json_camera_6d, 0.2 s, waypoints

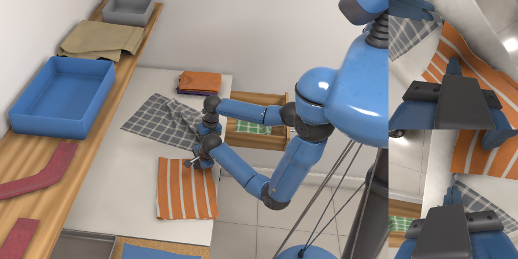R 54 78 2017, -9 80 59, -92 17 -36, 3. L 13 149 1934, -24 43 87, 40 86 -31, 0. Base. Camera 2083, 2 -79 -62
{"right": {"position": [0.054, 0.078, 2.017], "rotation": [0.390, 0.574, -0.720, -0.917, 0.167, -0.363], "gripper": 0.003}, "left": {"position": [0.013, 0.149, 1.934], "rotation": [0.885, -0.274, 0.376, 0.399, 0.862, -0.313], "gripper": 0.000}, "base": [0.000, 0.000, 0.000]}

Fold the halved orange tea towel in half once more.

{"right": {"position": [0.076, 0.080, 2.015], "rotation": [0.390, 0.572, -0.722, -0.917, 0.169, -0.361], "gripper": 0.000}, "left": {"position": [0.013, 0.154, 1.937], "rotation": [0.878, -0.281, 0.388, 0.412, 0.855, -0.315], "gripper": 0.000}, "base": [0.000, 0.000, 0.000]}
